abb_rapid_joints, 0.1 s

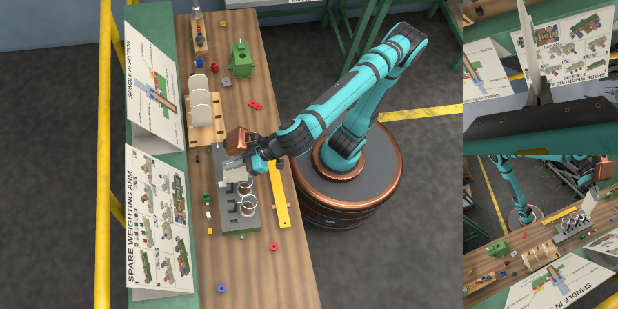R joints -12 -9 98 -41 49 52, 717 28 1161, 75 -34 -56, 41 91 0, 3. Camera 975 459 2227, -24 -38 -89, -85 53 0
MoveAbsJ [-12.1,-9.2,98.2,-40.9,49.1,52.0], vmax, fine, tool0;
g_MoveTo 2.6;

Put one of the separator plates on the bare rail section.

MoveAbsJ [-18.3,-7.1,96.6,-44.6,52.8,58.1], vmax, fine, tool0;
g_MoveTo 0.0;
